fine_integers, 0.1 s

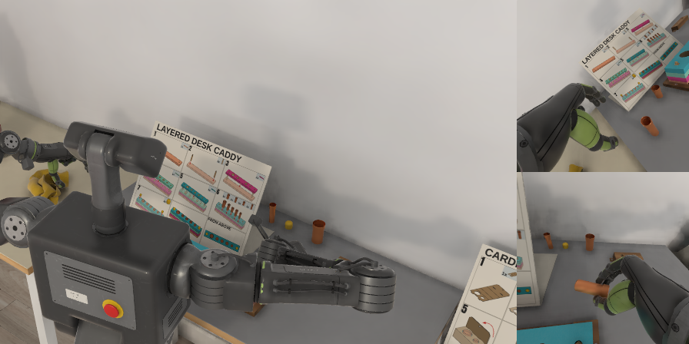R 424 -242 101, 31 36 -88, 81 -58 5, 20, tips 15 29 125, 24 63 125, 6 66 125, -10 41 58, -21 40 52. L 442 403 182, 26 -24 -94, -77 54 -35, 70, tips 15 -5 124, 24 -89 125, 6 -90 125, -10 -40 66, -21 -39 59. Base. Camera -853 -616 1300, 78 28 -57, 36 -93 4
42396,-24209,10113,-25557,-13346,-6754,2034,1453,2920,12452,2412,6312,12542,622,6595,12512,-986,4115,5775,-2131,4014,5247,44221,40282,18235,-13583,26462,-5098,6961,1504,-458,12437,2385,-8881,12531,581,-8955,12529,-973,-4010,6634,-2120,-3949,5925,0,0,0

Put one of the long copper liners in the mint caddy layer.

42267,-23555,11377,-24539,-16273,-6941,535,1581,3798,12240,2309,5700,12402,621,6295,12412,-990,4163,5725,-2132,4113,5165,44246,40275,18229,-13581,26460,-5091,7013,1514,-393,12438,2370,-8844,12533,582,-8972,12530,-980,-4085,6602,-2093,-3952,5927,-23,-13,0
